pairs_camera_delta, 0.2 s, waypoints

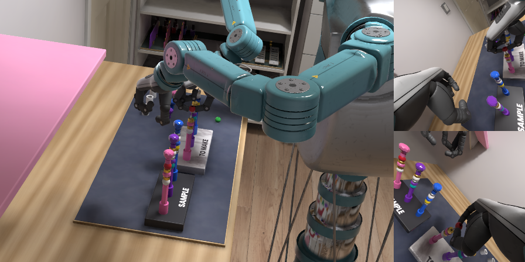R -15 -48 1660, -14 86 49, -99 -10 -11, 4, tips 18 32 106, 18 59 108, 6 44 64. L -101 -24 1460, -10 87 49, 68 42 -60, 16, tips 18 -25 106, 17 -69 108, 6 -43 74. Base. Camera 939, 10 -87 -49

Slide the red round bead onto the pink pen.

R: position x=-1 y=+8 z=+5 grip=-4 thumb thumb_x=+1 thumb_y=+1 thumb_z=-1 index index_x=+1 index_y=-5 index_z=-2 middle middle_x=+0 middle_y=+0 middle_z=+0 | L: position x=+0 y=+0 z=+0 grip=+1 thumb thumb_x=+0 thumb_y=+0 thumb_z=+0 index index_x=+0 index_y=+0 index_z=+0 middle middle_x=+0 middle_y=+0 middle_z=+0 | base forward=+0 left=+0 turn_left=+0.0
